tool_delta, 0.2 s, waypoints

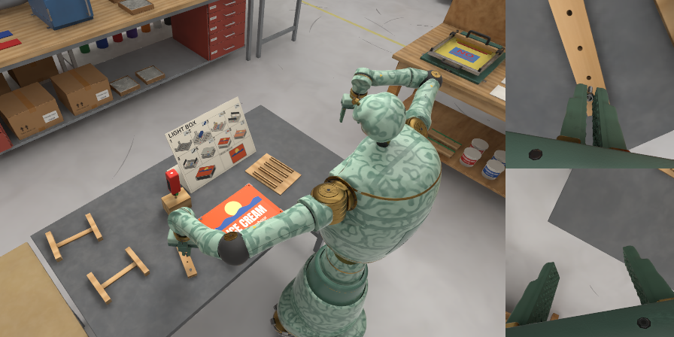R 483 995 1242, 0 100 -1, -100 0 3, 66. L -186 1225 696, -1 100 -1, 100 1 -4, 8. Base. Camera 1305, 4 73 68, 100 -5 0

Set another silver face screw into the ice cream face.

R500500500 L536522476499500500492 B500500500
